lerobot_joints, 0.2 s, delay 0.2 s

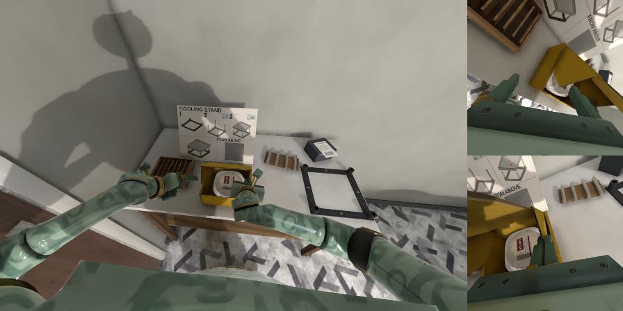R joints 35 14 -79 100 15 -101 118, 446 -16 153, 79 -3 -62, -9 -99 -7, 2. L joints 3 53 -31 122 49 -61 90, 402 234 166, 56 -31 -77, 27 -81 53, 100. Torso joints 487. Base. Head 6 49. Camera 103 8 702, 66 7 -75, 10 -99 0
{"right_j1.pos": 35.2, "right_j2.pos": 14.0, "right_j3.pos": -78.6, "right_j4.pos": 99.6, "right_j5.pos": 15.4, "right_j6.pos": -101.3, "right_j7.pos": 118.1, "right_grip.pos": 2, "left_j1.pos": 3.3, "left_j2.pos": 52.7, "left_j3.pos": -30.5, "left_j4.pos": 122.3, "left_j5.pos": 49.1, "left_j6.pos": -60.5, "left_j7.pos": 89.6, "left_grip.pos": 91, "t1.pos": 486.8, "forward.pos": 0.0, "left.pos": 0.0, "turn_left.pos": 0.0, "pan.pos": 5.7, "tilt.pos": 48.7}

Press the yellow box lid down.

{"right_j1.pos": 35.2, "right_j2.pos": 13.8, "right_j3.pos": -78.3, "right_j4.pos": 99.5, "right_j5.pos": 16.6, "right_j6.pos": -101.4, "right_j7.pos": 117.5, "right_grip.pos": 0, "left_j1.pos": 11.7, "left_j2.pos": 53.3, "left_j3.pos": -30.7, "left_j4.pos": 103.4, "left_j5.pos": 100.0, "left_j6.pos": -51.0, "left_j7.pos": 72.1, "left_grip.pos": 91, "t1.pos": 486.3, "forward.pos": -0.2, "left.pos": 0.0, "turn_left.pos": 0.0, "pan.pos": 5.6, "tilt.pos": 48.6}
